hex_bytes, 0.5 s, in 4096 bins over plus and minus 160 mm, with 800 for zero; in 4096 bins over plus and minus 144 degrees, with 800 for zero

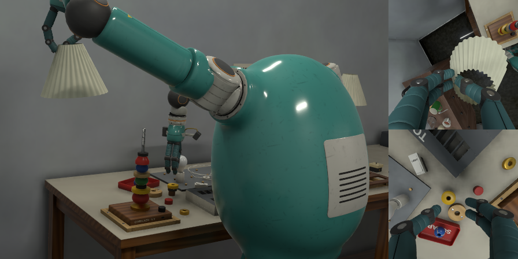R -35 497 1842, -1 100 0, -20 0 -98, 42, tips 0 -30 145, 12 29 147, -12 29 147. L -336 98 1445, -21 98 -2, 97 22 9, 0, tips 0 9 145, 12 -6 146, -12 -6 146. Base. Camera 601, 1 19 98, 100 -7 0

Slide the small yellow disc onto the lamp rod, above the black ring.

80778C975800800800AA1800800800800800800800800800800800800800800800FFF800800800800800800800800800800800800
